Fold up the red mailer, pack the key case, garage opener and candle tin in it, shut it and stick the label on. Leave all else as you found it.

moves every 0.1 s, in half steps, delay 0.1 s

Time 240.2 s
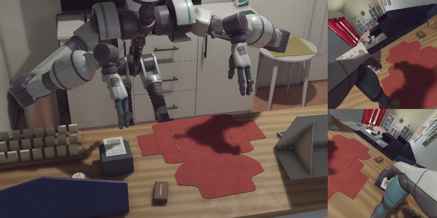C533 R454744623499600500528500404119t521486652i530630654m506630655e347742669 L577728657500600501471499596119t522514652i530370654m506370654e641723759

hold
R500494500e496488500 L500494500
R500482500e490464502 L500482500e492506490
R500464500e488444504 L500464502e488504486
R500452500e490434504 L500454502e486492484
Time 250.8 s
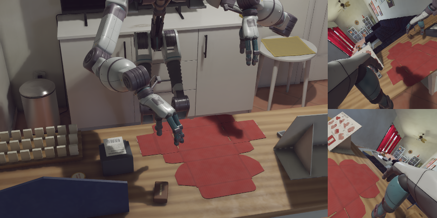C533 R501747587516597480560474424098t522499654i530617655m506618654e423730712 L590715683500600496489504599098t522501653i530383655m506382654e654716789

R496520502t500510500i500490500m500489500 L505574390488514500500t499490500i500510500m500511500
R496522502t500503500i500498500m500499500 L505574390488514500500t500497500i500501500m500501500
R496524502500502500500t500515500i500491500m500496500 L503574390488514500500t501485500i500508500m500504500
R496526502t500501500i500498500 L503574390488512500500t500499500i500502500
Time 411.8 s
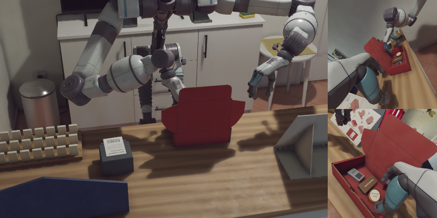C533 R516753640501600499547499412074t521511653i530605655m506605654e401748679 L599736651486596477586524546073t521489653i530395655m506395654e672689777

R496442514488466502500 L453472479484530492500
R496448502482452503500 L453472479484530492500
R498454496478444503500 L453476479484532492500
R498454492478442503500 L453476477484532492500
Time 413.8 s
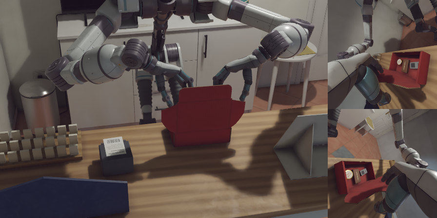C533 R512720614538584461576496564074t521511653i530605655m506605654e390721669 L565720622474584452591505458074t521489653i530395655m506394654e656699727

hold
hold
L500502500
hold
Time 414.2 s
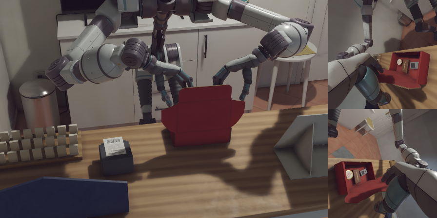C533 R512719614538584461576495565074t521511653i530605655m506605654e390721669 L565720623474583452591504458074t521489653i530395655m506394654e656699727

hold
R500500500
hold
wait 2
R500500498 L500500496 B499500500
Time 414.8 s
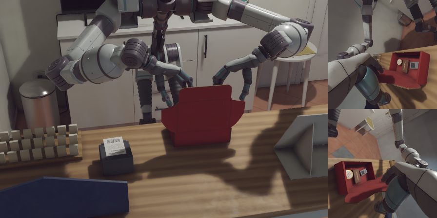C533 R512719614538584461576495565074t521511653i530605655m506605654e390721669 L565720623474583452591504458074t521489653i530395655m506394654e656699727

R500500494 L500500494 B497500500
R502500490 L500500492 B496501500
R502500488 L502498488 B494501500
R502500484 L502500484 B492501500
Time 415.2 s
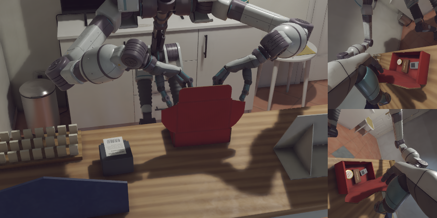C533 R512719614538584461576495565074t521511653i530605655m506605654e391721670 L565720623474583452591504458074t521489653i530395655m506394654e655699727

R501500482 L501500480 B490501500
R499498478 L499498478 B489501500
R501498476 L501498476 B488502500
R501500472 L501500474 B486502500
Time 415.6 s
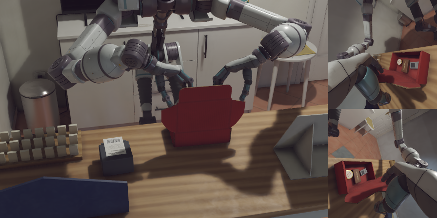C533 R511719614538584461576495565074t521511653i530605655m506605654e393721673 L565720622473583452591505458074t521489653i530395655m506394654e653700728

R503502470 L503500472e487494478 B485502500
R503500470 L501500470e485492474 B485502500
R501498470 L501498468 B484502500
R501500466 L501502466 B484502500
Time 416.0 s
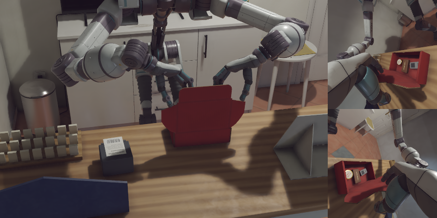C533 R512719614538584461576495565074t521511653i530605655m506605654e396720676 L565720622473583452591505458074t521489653i530395655m506394654e650699730

R503500466 L501500466 B483502500
R503500468 L503500468 B484502500
R501500468 L501500468 B484502500
R501498468 L501498468 B484502500
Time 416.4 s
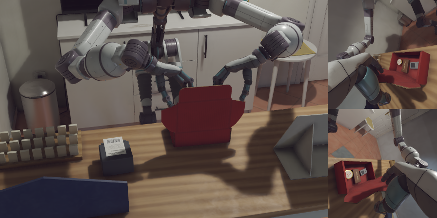C533 R512720614538584461576495565074t521511653i530605655m506605654e399719681 L565720622473583452591505458074t521489653i530395655m506394654e646700731

R503500470e512486490 L501500468 B484502500
R501500472e510486490 L503500472 B486502500
R501498474 L501500474 B487501500
R501502476 L501502476e487492482 B488501500
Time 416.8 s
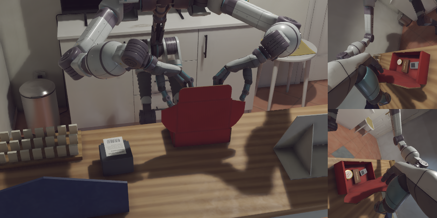C533 R512719614538584461576495565074t521511653i530605655m506605654e402717685 L565720622473583452591505458074t521489653i530395655m506394654e642699733

R501502476 L501502478 B489501500
R501500482 L501500482 B491501500
R502500486 L502500486 B493501500
R502500488 L500498488 B494501500
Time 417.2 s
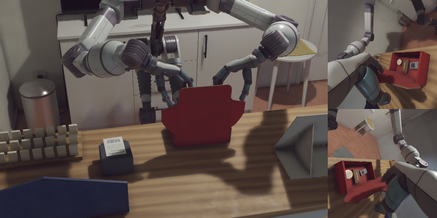C533 R512719614538584461576495565074t521511653i530605655m506605654e405716689 L565720623473583452591505458074t521489653i530395655m506394654e638698735

R500502490 L500500490 B496501500
hold
hold
hold
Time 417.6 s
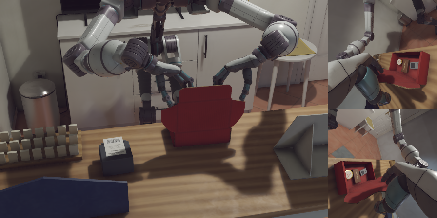C533 R512719614538584461576495565074t521511653i530605655m506605654e405716690 L565720623474583451591504458074t521489653i530395655m506394654e638698735

R498522500t500503500i500499500m500498500 L502522504500492500500t500498500i500501500m500502500
R498544504498502500500t500507500i500496500m500495500 L502544508500484498500t500494500i500504500m500505500
R496558506498508502500t500510500i500493500m500492500 L504558510500480498500t500491500i500507500m500508500
R496552506498518502500t500511500i500490500m500490500 L502554508500478498500t500489500i500510500m500510500
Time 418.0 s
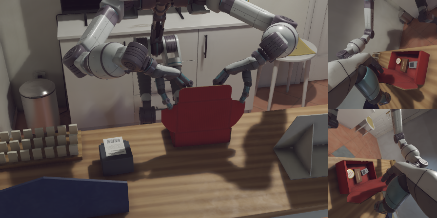C533 R511724614538584460577496564069t521514653i530604655m506603654e405718691 L566724623477584450593504463070t521487653i530396655m506397654e640700738

R496538510502534502500t500510500i500489500m500489500 L500538510502470498500t500489500i500511500m500511500e525504531
R499518518504546504500t501497500i500489500m500489500 L496518512504464498500t500490500i500511500m500511500e527488531
R499504520504550506500i500494500m500489500 L494504514504462498500t501505500i500506500m500511500
R503502518504548506500i500494500m499494500 L492502514506460498500i500506500m500506500
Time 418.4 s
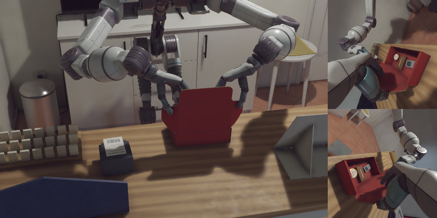C533 R510732617523585453591498542050t518520653i530589655m506592655e397722696 L566732626492585448599502487045t519475653i530411655m506409655e645701745

R506502514506544504500i500495500m499494499 L490502512508460498500t502506500i500505500m500506500
R510500512508540504500t503509500i500495499m499497499 L486500510508464498500t503483498i500509498m500503498
R512500512508536502500t504524496i500488496m500493497 L484498508508468500500t504467494i500515495m500507497
R514498510508530502500t505536492i500481493m500490496 L482498505508470500500t505459489i500520493m500509496
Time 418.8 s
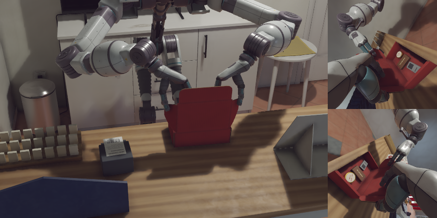C533 R511732620508588452599500516047t519518653i530584655m506587654e396721696 L565733628506588452599500512043t520480653i529418654m506415654e647698747

R516498510508526502500t504534491i500483494m500491497e514492488 L480498505508472500500t503470491i500514495e496482488
R520496507508524502500t502527492i500486496m500489498 L478496503508476502500t502482494i500509498m500508499
R514496506504516502500t501513496i500493499 L484496500504486502500t500493499i500504500m500504501
R508496502502506500500t501508498i500495500m500495501 L492496500502494500500t500498500i500501501m500501502
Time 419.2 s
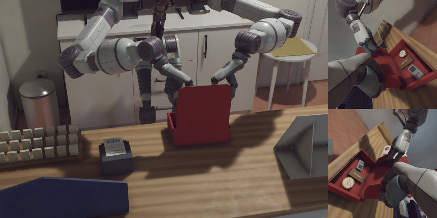C533 R513732622496591458600501493005t522545649i530566649m506574651e399720694 L562733629515591460594499533003t522453649i530433650m506426651e646695745

Rt501505499i500498501m500500502 Lt501500501i500500501m499499502
R504498502t501501501i500499502m500501503 Lt501501501i500500501m499499502
R500500500500500500500 L500500500500500500500t500501502i500499502m500501501
Rt500504500i500498500m500496500
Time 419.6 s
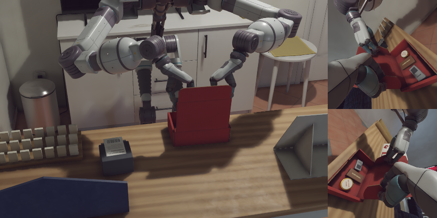C533 R514732622495591458600501492006t523543651i530565652m506572653e399720694 L561733629516591461594498535006t522456651i530433652m506426653e646695745

Ri500497500m500495499 Lt500497500i500501501m500503500
Rt500505499 Lt500495499i500503500m500503500
Rt500506499m500497500
R502500500t500503500i500499500m500499501 L498500498t500503501i500491501m500495501
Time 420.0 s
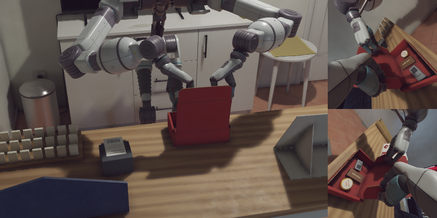C533 R513732622495591458600501492003t522542652i530564653m506568653e399720694 L562733629516591461594498535006t522457652i530433653m506429654e646695745

R510500502502506500500t500501500i500500501 L490500498502494500500t500509501i500486501m500490501
R518500503504510500500t500501500i500501501m500501501 L482498497504490502500t500513501i500485501m500488501
R522500501506514500500t500499500 L478500495506486502500t500511500
R522500499506514502500i500502500m500501500 L482500493506486502500t501506500m500494500
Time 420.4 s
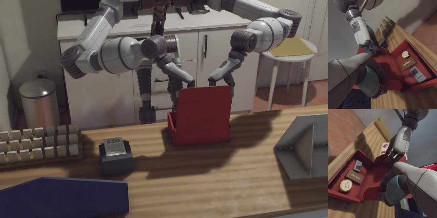C533 R515732622494591459599501488005t521540653i530564654m506567654e401720693 L560732629517591463592498538026t521467653i530421654m506421654e645695743

Rt500503501i500509501m500506501 L488500496
R506500502t500502501i500512501m500509501 Lt502498500i500499500m499497500
Rt501499500i500513500m500511500 L498502500500498500500t502496500m499497501
Rt501494499i500511500m500511500 Lt502494500
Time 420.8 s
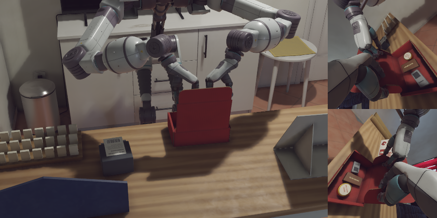C533 R518732622491592462598503482016t521538654i530574655m506575655e404720692 L557732629519592466590498544038t520475654i530417654m506416654e644694741

Rt501494499 Lt502493500
Rt501495499 Lt502493499
L500500500t502494499m500499500
R498500500500498500500t501500499 L502500500498504500500t502497499i500498500m500497500
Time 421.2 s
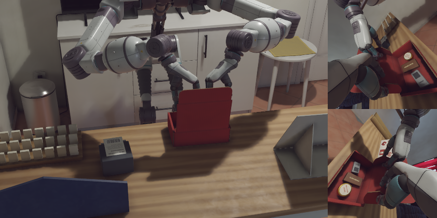C533 R518732622491592462598503482034t521529653i530583655m506584655e404720692 L557732629519592466590498544034t521470654i530416654m505415655e644694741

R482498503494484498500t501502499 L512498506494518498500t501502499i500494500m500493500
R466492505490474498500t500504500 L522492513490528498500t501507500i500491500m500489500
R466478511496488498500t500504500 L529476523496512504500t500512500i500490500m500490500
R481460519504512496500 L533458529504492512500t500515500i500489500m500492500e527482533
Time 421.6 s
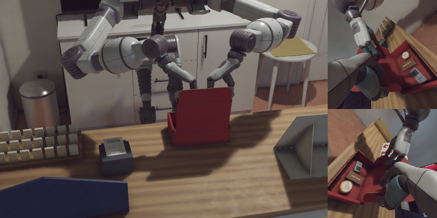C533 R514731622495591458600502492034t522529653i530583655m506584655e400720694 L559732630515591461594499534043t522473653i530410655m505408655e646695744

R493436518514530490500t500503500 L541444527509488524500t499517499i500489500m500492500e531482541
R500416512520540483500 L553440516507494534500t499510500i500491500m500493500
R510410500521544475500t499501500 L558446506503506546500t499503500
R520418489521546469500t499499500 L560458498500514554500
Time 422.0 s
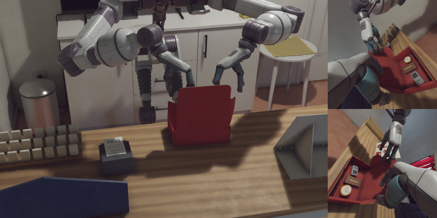C533 R512719626496594466597495475030t522533653i530583655m506584655e398717693 L567721635503593464592512538074t522491653i530397655m505397655e652693753

R525428481521548465500 L556476492498516558500t500498500
R529440479519548465500e528498487 L550490491498518558500
R536458483513550472500 L544500491498518558500
R538472485505552482500 L542502491498518558500
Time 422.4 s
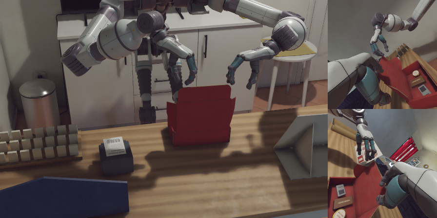C533 R518702623512598481575479438031t521532653i530583655m506584655e406715689 L577713634457583465581553526074t521490653i530395655m505395655e653709760

R542490487500552492500 L540504491498518558500
R544500487496550500500 L536504491498516554500e451586477
R544506487494550504500 L522506493499510534500e461562483
R542506487494550506500 L508506496498504514500e482526493
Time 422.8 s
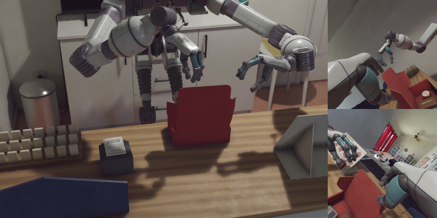C533 R526700621511597478550476417031t521532653i530583655m506584655e415714686 L584712633427562470560578517074t521490653i530395655m505395655e647722758

R542504489494550506500 Le494506498
R540504493494548506500
R526504495494530504500
hold
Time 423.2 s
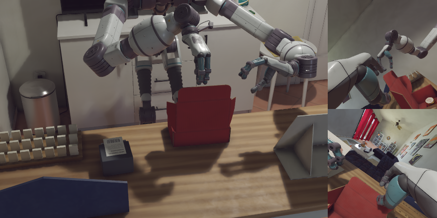C533 R535700618498596473515473405031t521532653i530583655m506584655e435711681 L584712633423557471555582516074t521490653i530395655m505395655e644725757

R498502498498502502500
L496500500
hold
hold
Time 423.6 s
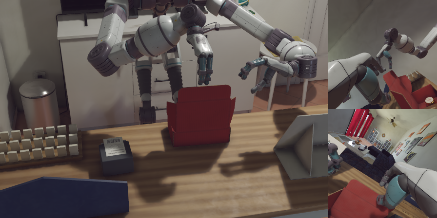C533 R535701617497596472513472405031t521532653i530583655m506584655e435710681 L584712633423557471555582516074t521490653i530395655m505395655e644725757

L502502500
R500500502
R500500502
L500500500
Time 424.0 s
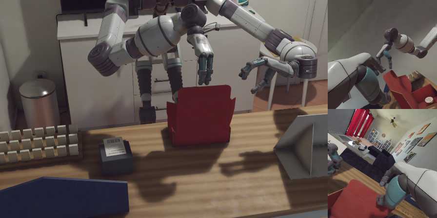C533 R535701617497596472513472405031t521532653i530583655m506584655e435710681 L584713633423557471555582516074t521490653i530395655m505395655e644725757

hold
hold
R498518494508502500500t500503500i500497500m500496500
R496538492512504502500t500504500i500495500m500494500
R496548494510502502500t500504500i500495500 L500500500502500500500
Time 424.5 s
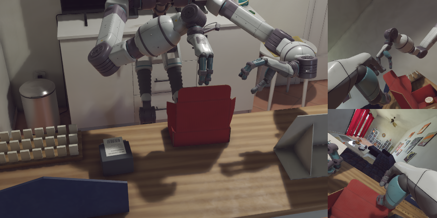C533 R535703617496597475512476404028t521534653i530582655m506582655e436712681 L584713633423557471555582516074t521490653i530395655m505395655e644725757

R498544498t500503500i500495500m500494500
R500526500t500503500i500495500m500494500 L500500500
Rt500503500i500495500m500494500
Rt500504500i500495500m500494499
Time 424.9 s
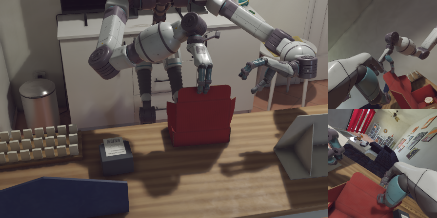C533 R534710617496597478512479403017t522538653i530575655m506574655e435715682 L584713633423557471555582517074t521490653i530395655m505395655e644725757

R500502500t500504500i500495500m500494500
Rt500504500i500495500m500495500
Rt500504500i500494500m500495500
Rt500504501i500495500
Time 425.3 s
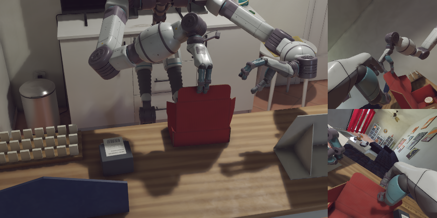C533 R534711617496597478512479403007t522542653i530570655m506568655e435715682 L584713633423557471555582517074t521490653i530395655m505395655e644725757

Rt500504501
Rt500506498i500495498m500498499
Rt502519492i499487494m500493496
Rt503531486i499479490m501488494
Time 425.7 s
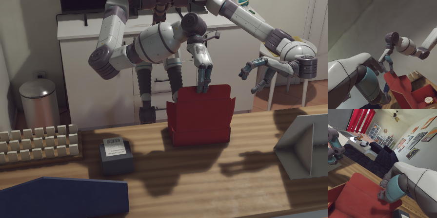C533 R534711617496597478512479403000t522545653i530565655m506566655e435715682 L584713633423557471555582516074t521490653i530395655m505395655e644725757

Rt504534484i499478489m501488493
Ri500477489m501487493
Ri502477489
R498496500t505533485
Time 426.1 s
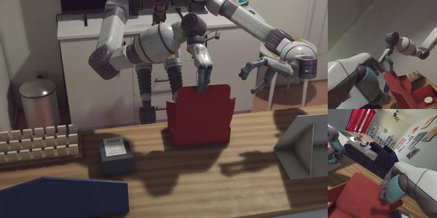C533 R534711617496597478512479403000t521547652i528564654m507564654e435715682 L584713633423557471555582517074t521490653i530395655m505395655e644725757

hold
hold
R500498500
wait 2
R497500520480500497500e474510507
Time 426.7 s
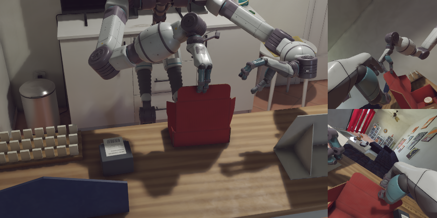C533 R534710617496597478512479403000t522547652i530563654m508564654e435715682 L584713633423557471555582517074t521490653i530395655m505395655e644725757

R495504538462502495500e452526515
R493510546452500493500
R493514540450500493500
R497526532450500495500
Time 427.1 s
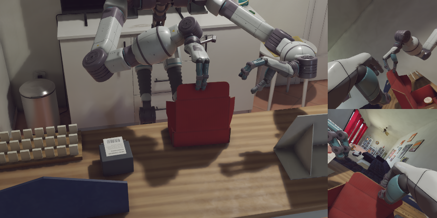C533 R533711623499586449510449415000t522547652i530564654m508565654e425722686 L584713633423557471555582516074t521490653i530395655m505395655e644725757

R499534522450500495500e461544527
R500544512450500493500e463544529
R500556504452500493500e469548533
R500564498452500495500e475550535
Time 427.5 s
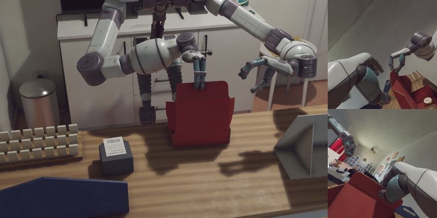C533 R533714627503564424507424436000t522548652i530564654m508565654e419728690 L584712633423557471555582516074t521490653i530395655m505395655e644725757

R502566494452502495500e483548531
R502562492450502495500e491544526
R502558490452500495500e499538524
R502554488454500495500t504534484m499488494e507532520
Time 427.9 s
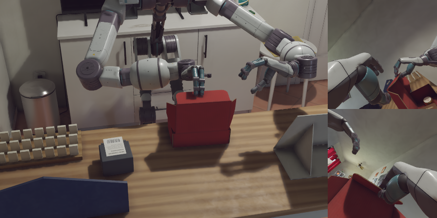C533 R533723626504533406503405468000t522547653i530564654m508564654e415738696 L584713633423557471555582516074t521490653i530395655m505395655e644726757

R502548488458500495500e514526514
R502530494484500498500e506514506
R500504498516500504500e496498500
R500484502538502505500
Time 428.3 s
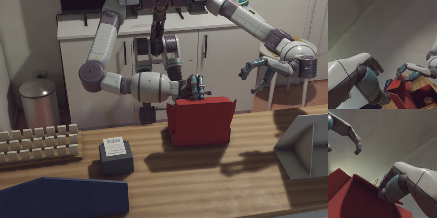C533 R533727625505511401501401489000t522546653i530564654m505565654e416742699 L584713633423557471555582517074t521490653i530395655m505395655e644725757

R498474506550502507500e494480488
R498468508554500506500e497472482
R498466508554500506500e505468478
R498464510554500506500e515466476
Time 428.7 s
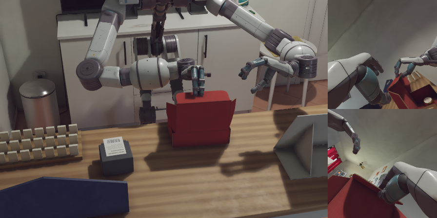C533 R533721628504547412505412453000t522546653i530563654m505564654e416737696 L584713633423557471555582516074t521490653i530395655m505395655e644725757

R498464514550500507500e521466475
R500476510532500505500
R500492504514500504500
hold
